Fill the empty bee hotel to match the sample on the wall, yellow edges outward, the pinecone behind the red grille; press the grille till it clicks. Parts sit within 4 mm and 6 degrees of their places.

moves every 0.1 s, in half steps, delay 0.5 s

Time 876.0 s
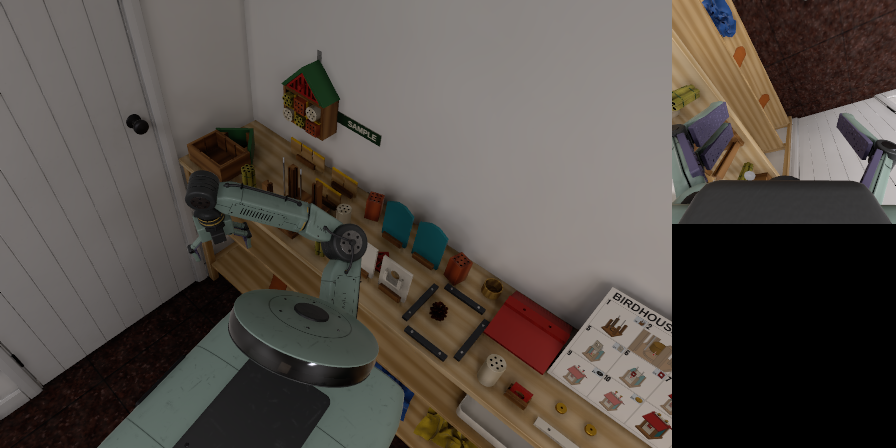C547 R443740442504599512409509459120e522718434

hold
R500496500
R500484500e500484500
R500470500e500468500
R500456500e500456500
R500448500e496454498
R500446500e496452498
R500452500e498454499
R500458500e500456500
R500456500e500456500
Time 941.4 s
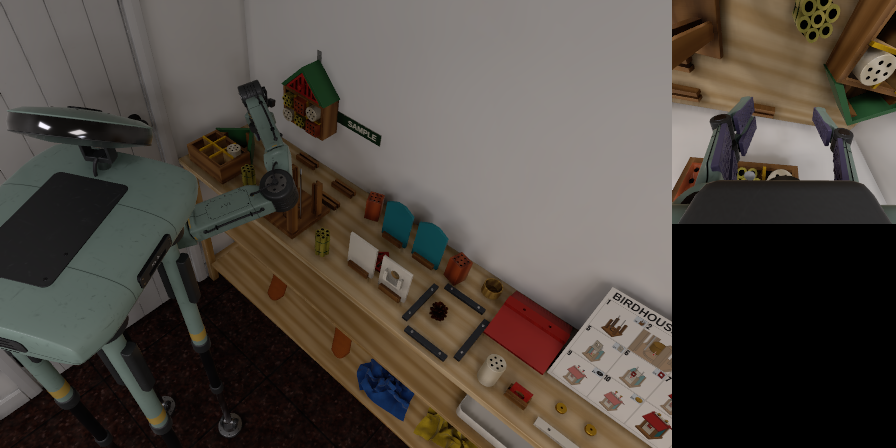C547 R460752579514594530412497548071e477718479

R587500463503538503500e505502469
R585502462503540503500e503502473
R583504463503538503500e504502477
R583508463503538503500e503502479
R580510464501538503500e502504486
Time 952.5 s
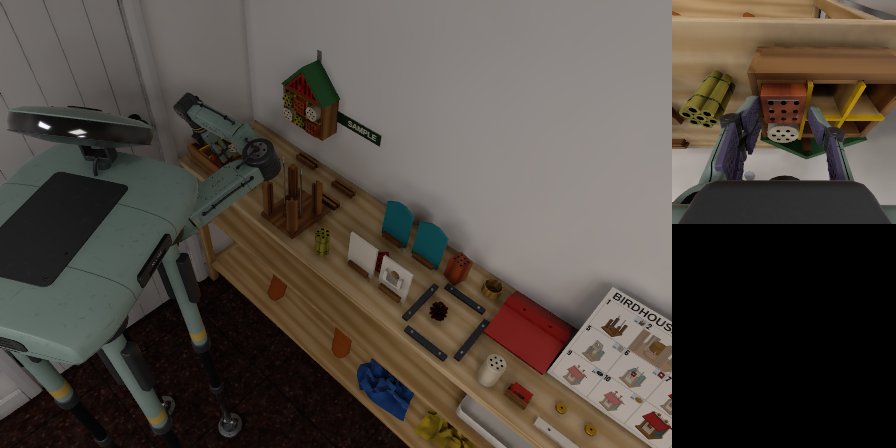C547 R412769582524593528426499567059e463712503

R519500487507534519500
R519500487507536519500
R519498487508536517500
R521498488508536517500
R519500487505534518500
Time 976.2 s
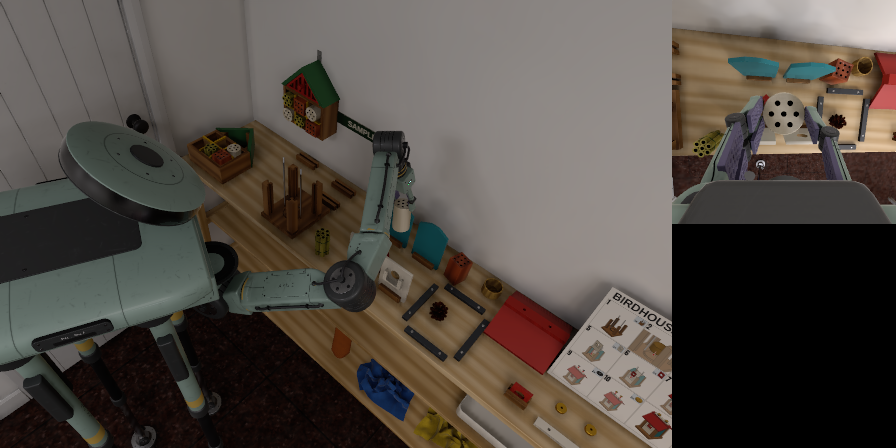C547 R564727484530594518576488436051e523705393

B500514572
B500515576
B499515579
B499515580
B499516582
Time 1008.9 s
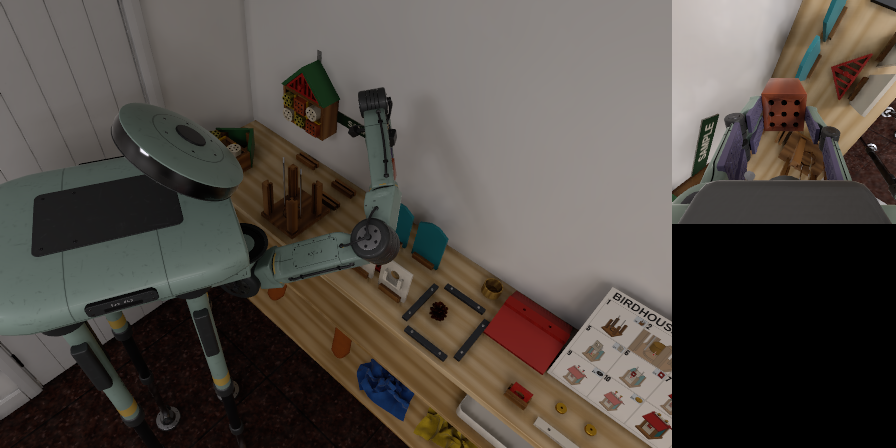C547 R551717514525594523473529408052e538699419

B492501530
B488501545
B485501558
B483501567
B482501570
B481501573
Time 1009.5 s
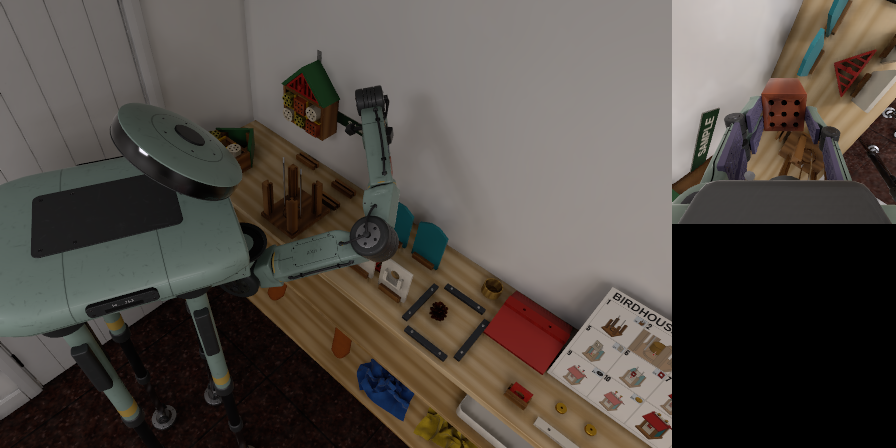C547 R548717517524594524475529408052e537699421

R498498499 B482501568
B484501561
B487500551
B491500538
B495500521
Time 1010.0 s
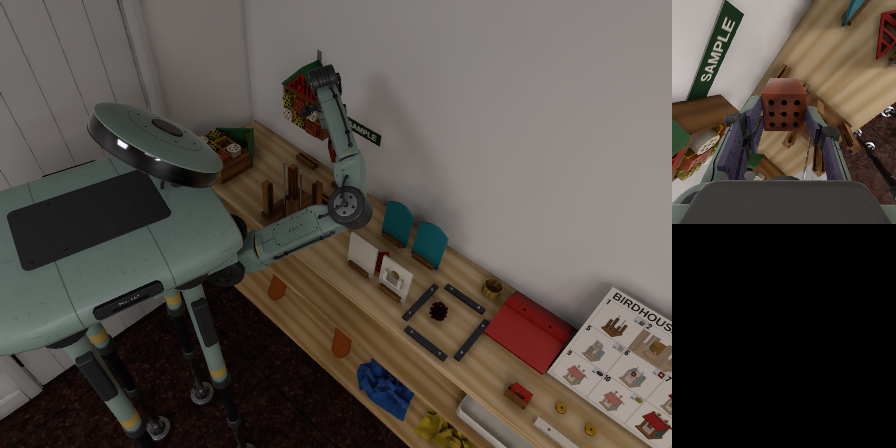C547 R511717543518594528496529404052e524699445

hold
hold
hold
hold
hold
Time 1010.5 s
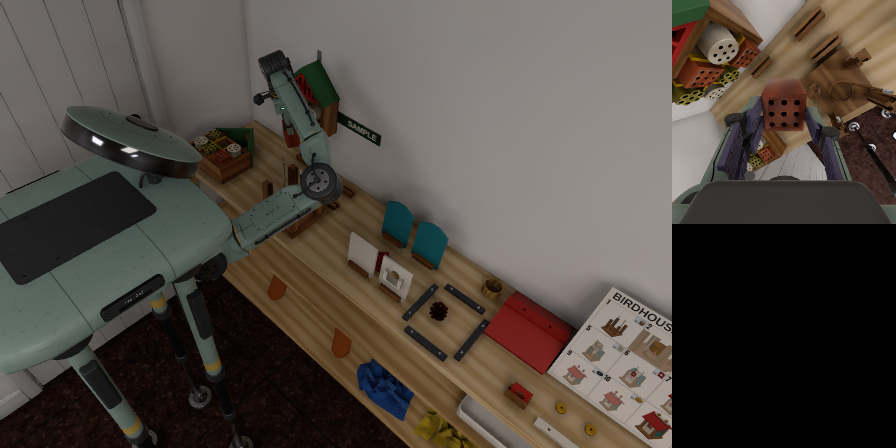C547 R477716558513594531514529405052e507699466

R490502507500498500500
R478504514498494499500
R458510529498488499500
R439516543496482498500
R425520554496476498500e468500565
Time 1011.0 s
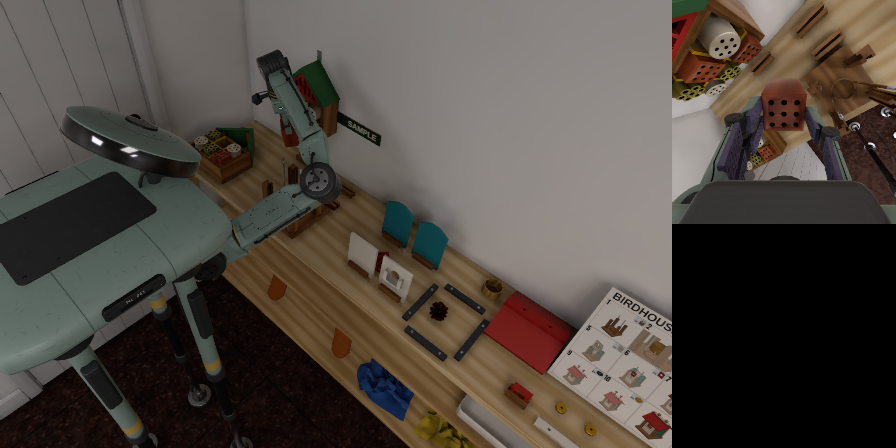C547 R477716558512594531514529405052e506699467

R416520559497474497500e462498570
R414520560497474497500e457502571
R411522561496474498500e451506574
R413524562496474498500e448508571
R413522562496474498500e442510570
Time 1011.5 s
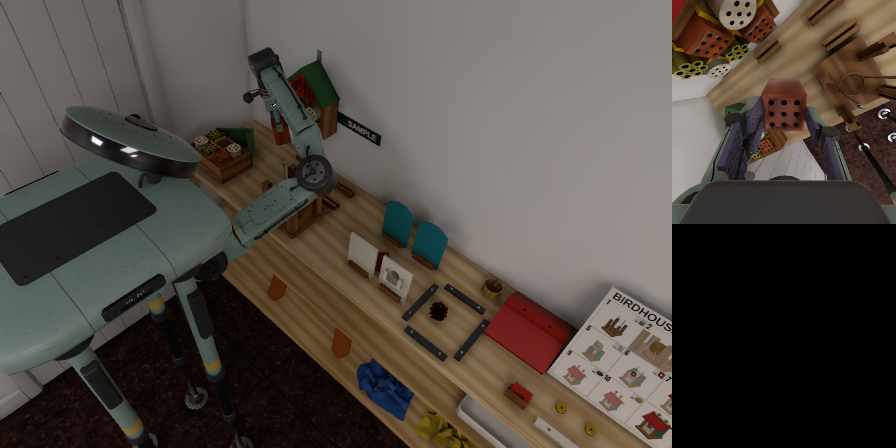C547 R467719565510595530524527407052e503699474

R413522562494472499500e432510572
R416524561489472500500e422512575
R416524561485474500500e406514576
R416526559481474498500e389516575
R418532560477474498500e368520574
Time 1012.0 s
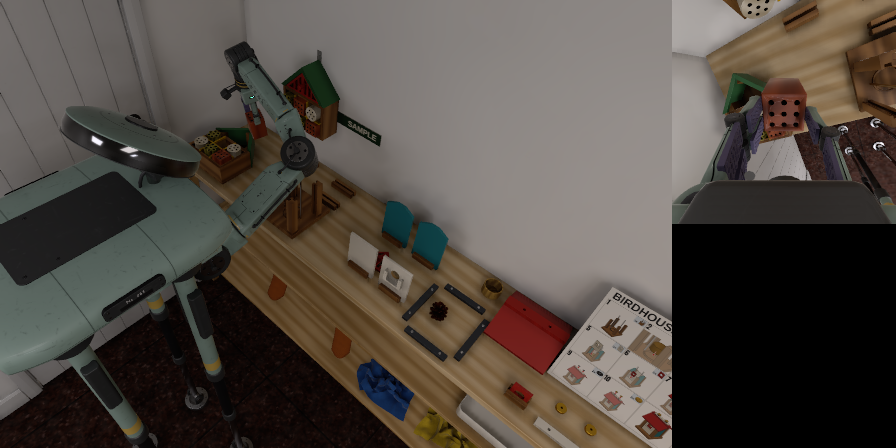C547 R445725581505596527546522414052e491700493

R425540554477476498500
R442554540481482498500
R462562527487488499500
R483554514494494499500
R493536506
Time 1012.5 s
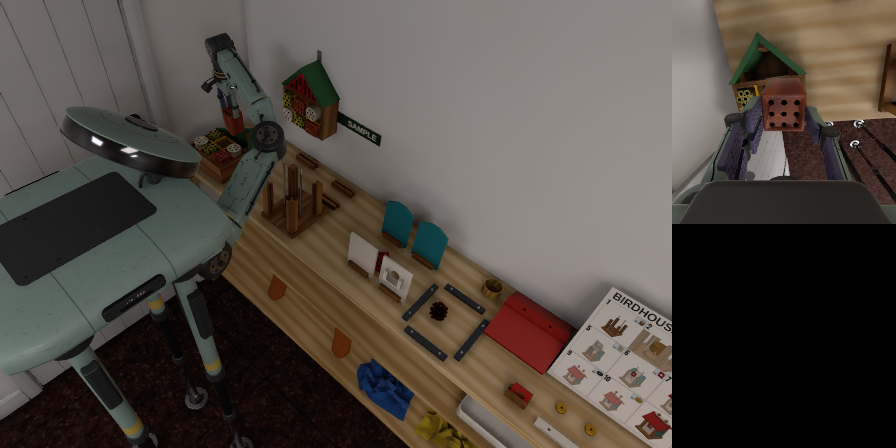C547 R422732596501599513566510425052e468703513

R499516502
R500504500499500502500
hold
hold
hold
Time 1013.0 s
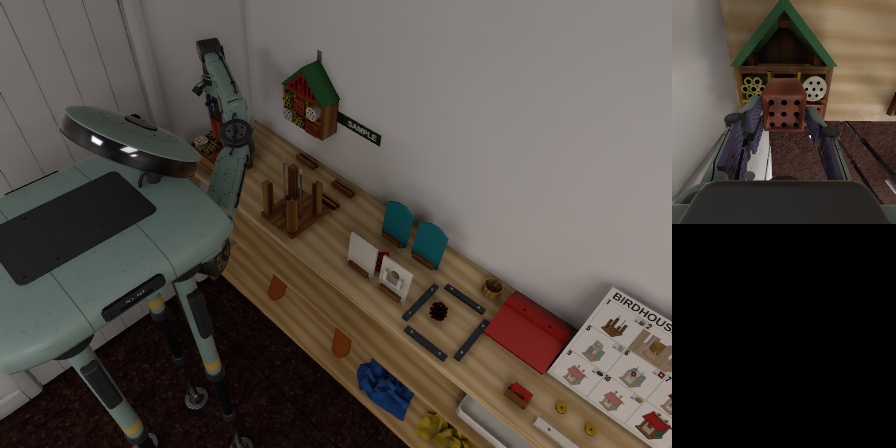C547 R411746604501600500575500433052e444712524

hold
R503498499
hold
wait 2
R503514503
R505526504
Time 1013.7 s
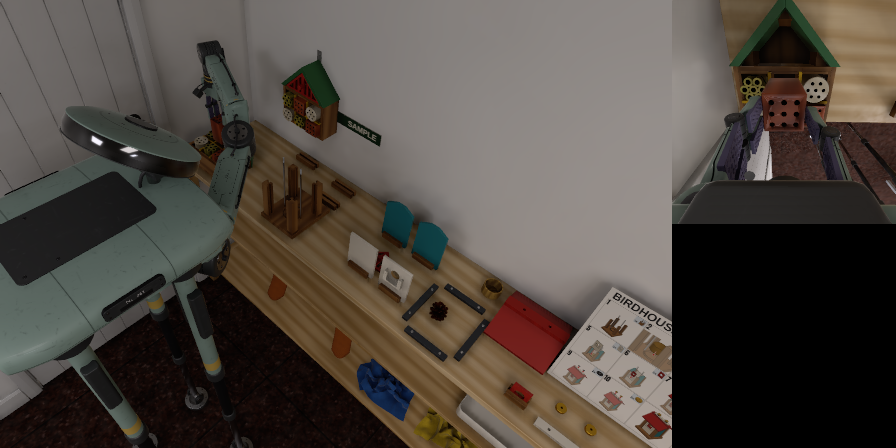C547 R411747604500600500575500433052e444713525

R505530504
R499520502
R497514497
R496510494
R497512497e510500498
R498516499e507502499
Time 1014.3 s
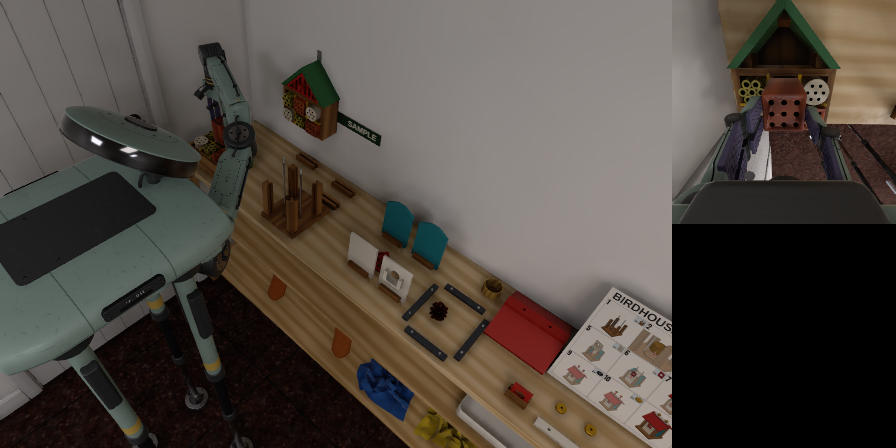C547 R412749605500600500574500433052e445714525

R500524500e512510499
R502534501e513516501
R502540501
R502544501
R500544500
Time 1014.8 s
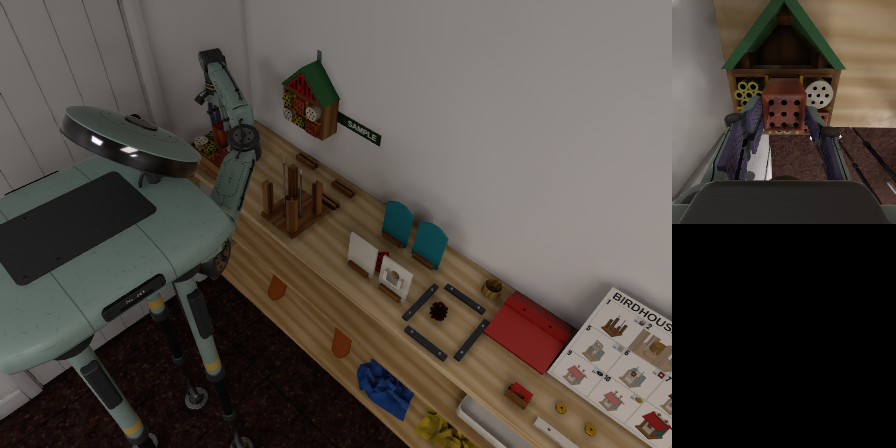C547 R411754604500600500575500433052e448716525

R500540500
R500530500
R500518500
hold
hold
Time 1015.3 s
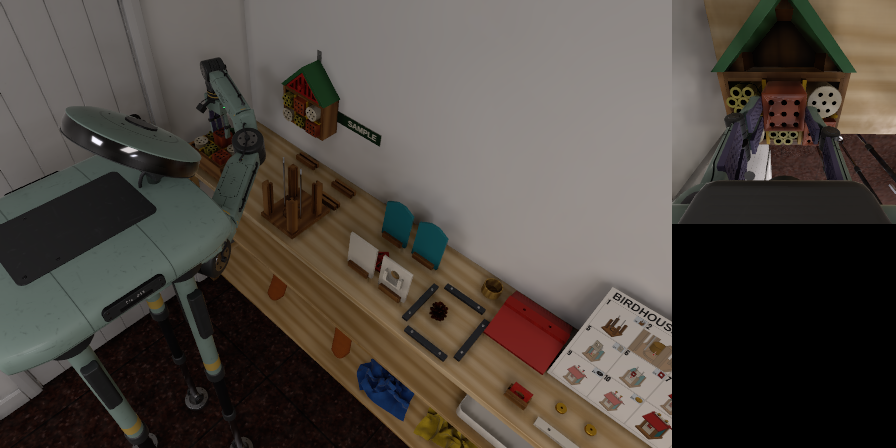C547 R412763604500600500574500433052e451720525

hold
R500500500500500500510
R500500500500500500507
hold
hold
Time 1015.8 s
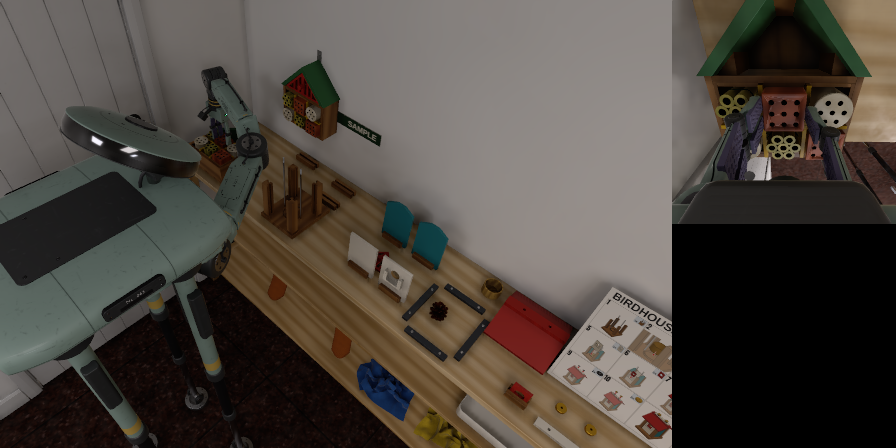C547 R411770604500600500575500433052e453724526

hold
hold
R500486500
R503470497
R520450485505500498500e529468485
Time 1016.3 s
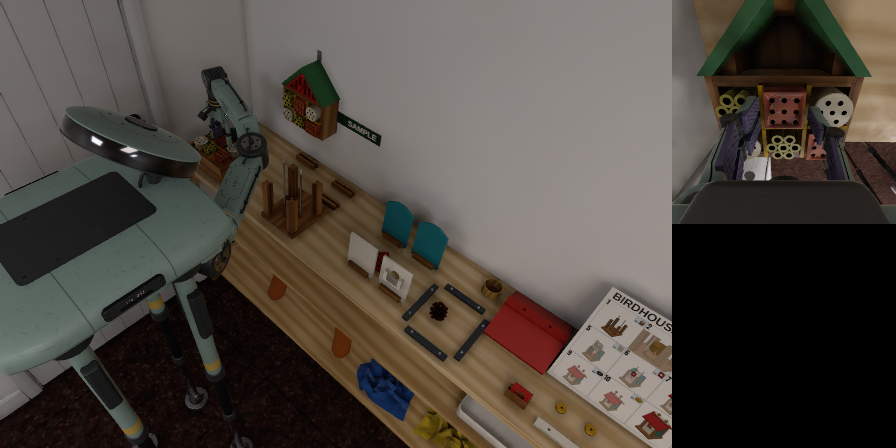C547 R411770604500600500575500433059e453724526

R543440469508500497500e562460469
R569438454512502497500e596460453
R582450445514504498513e610468440
R590464437517504497500
R591472434517502497500
R593476435517502497500e602488415
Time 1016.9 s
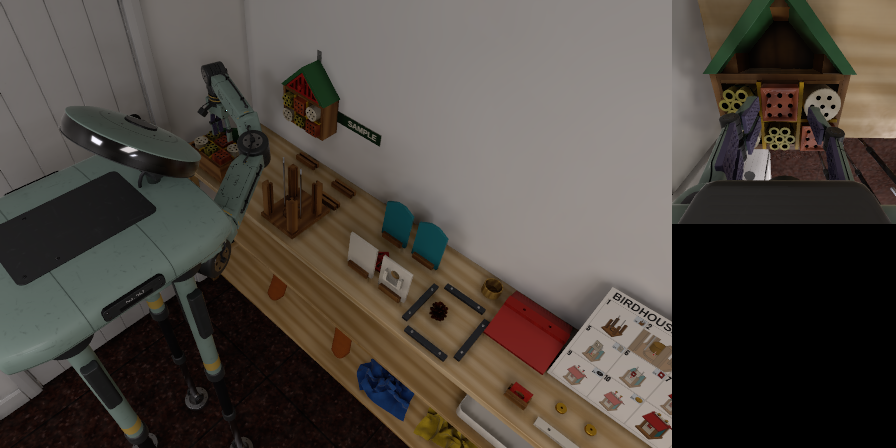C547 R414763603501600502574501433059e454721525

R598480434515504496500e594488409
R597482432512504497500e584494406
R594486433511504496500e573498406
R597490432509504495500e565502404
R597490432507504494500e558506406
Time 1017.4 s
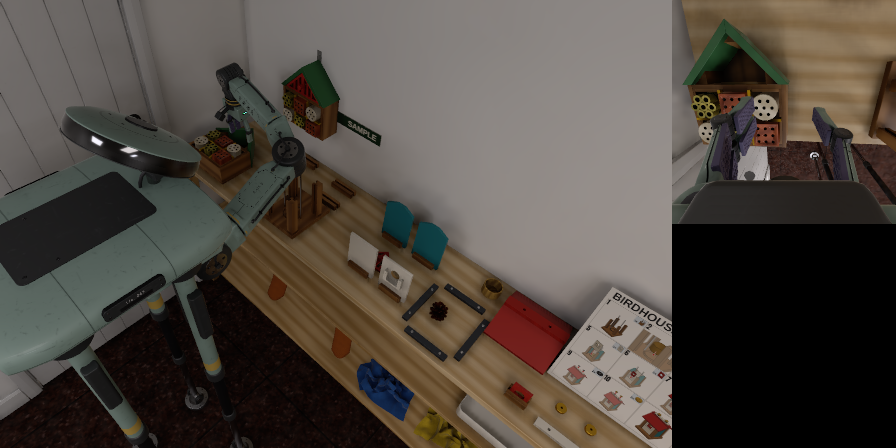C547 R436751588504598517573509432072e482713508

R598492430504504495500e551512407
R598494430502504495500e542510407
R596498434498504495500e534510410
R599498431498504495500e528510409
R595500431496504494500e523514416
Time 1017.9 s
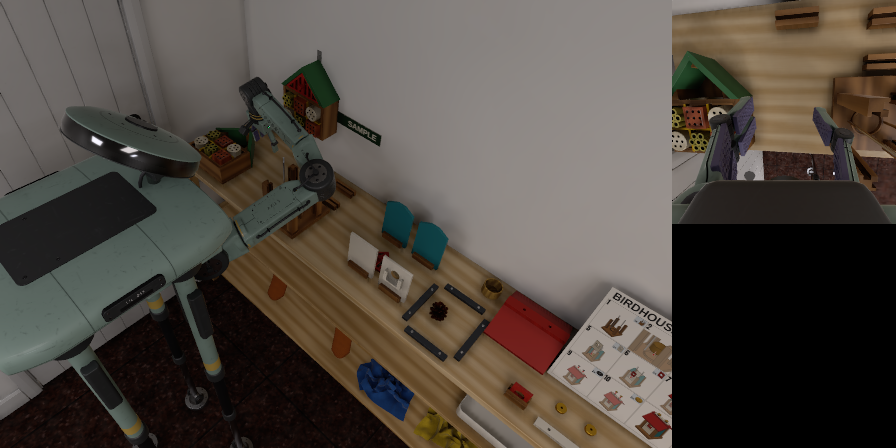C547 R460748570509595529571514431072e504712484

R595500431496506494500e517512418
R596502429494506493500e513512418
R595504431494506493500e509514423
R596504429494504493500e504514423
R596506429494504493500e501512426
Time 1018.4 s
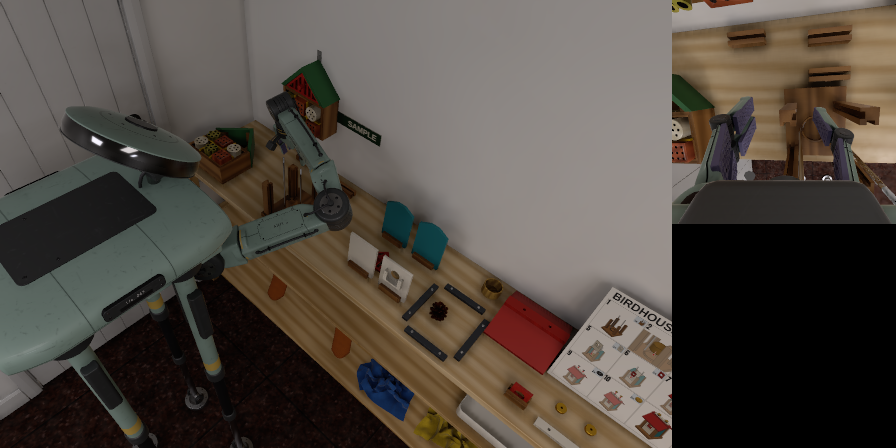C547 R485746552514594530569512429072e515715459

R594506428494506493500e497512428
R594508428494506493500e495512434
R594508428494506495500e493514438
R593508430494506495500e492514444
R594510428494504493500e490512445
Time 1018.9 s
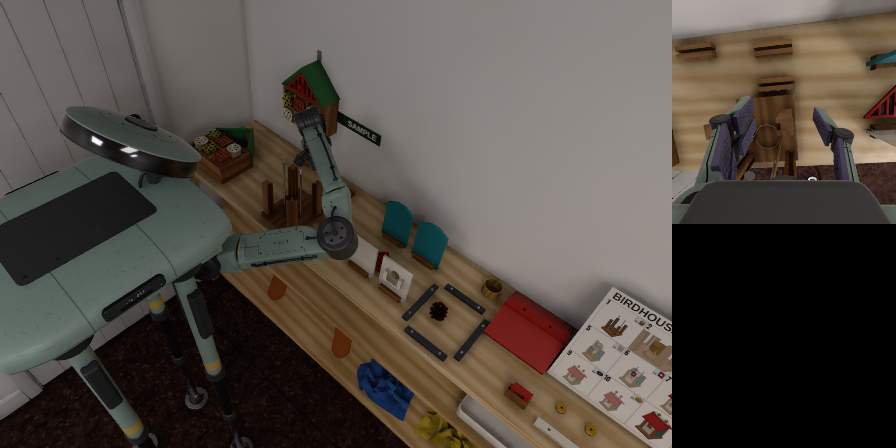C547 R510747534521594526567506426072e518719438

R595510427494504493500e489514447
R590512427495506496500e487512450
R588512428495506496500e488512455
R590514422495506498500e488512459
R586514421494504499500e488510464
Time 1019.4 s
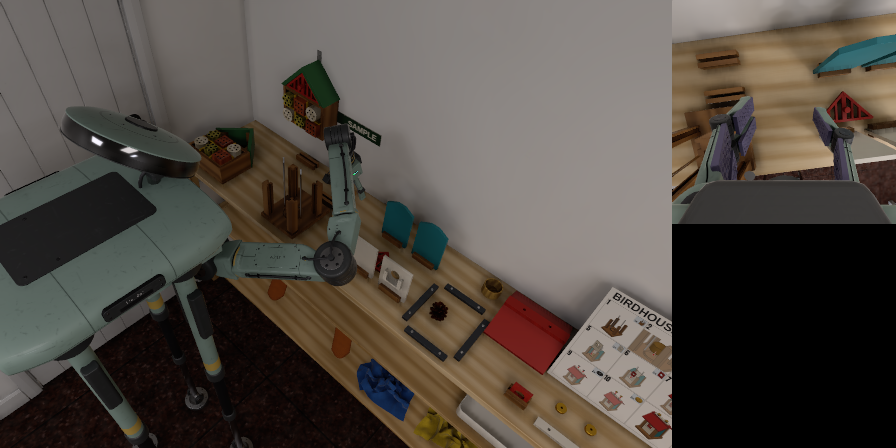C547 R534749516526594520563499423072e517723421

R581516418493504501500e487510466
R576516414495504502500e488510468
R572516410495504506500e487510470
R568518408494504508500e490506478
R563520404492504512500e493502486
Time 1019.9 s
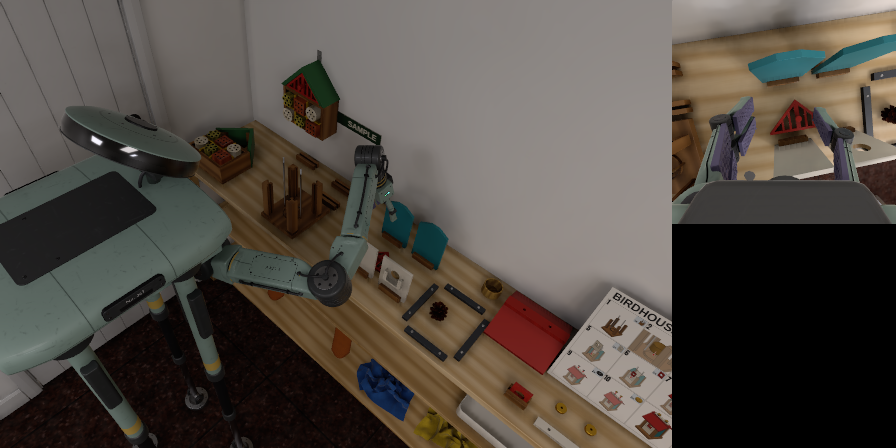C547 R558752496530594515560494420072e514726408

R560520402493504515500e497504492
R553522401493504516500e497500497
R550524400493504516500
R547530396494504519500
R544534403494504519500
